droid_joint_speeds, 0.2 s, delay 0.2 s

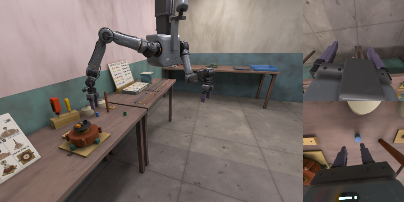R joints 41 122 -144 92 9 21 39, -185 -674 905, 0 0 -100, -49 87 0, 42. L joints 24 -10 -40 89 19 -115 27, 461 -44 949, 0 0 -100, 7 -100 0, 94. Torso joints 487. Base. Camera 890 -1097 1374, -65 66 -38, 72 70 -3

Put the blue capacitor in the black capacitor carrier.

[0.47, 0.18, -0.01, -0.11, -0.51, -0.06, -0.17, 0.56, -0.01, 0.00, 0.00, -0.02, 0.00, 0.03, 0.00, 0.00, 0.010, 0.000, 0.000, 0.00]
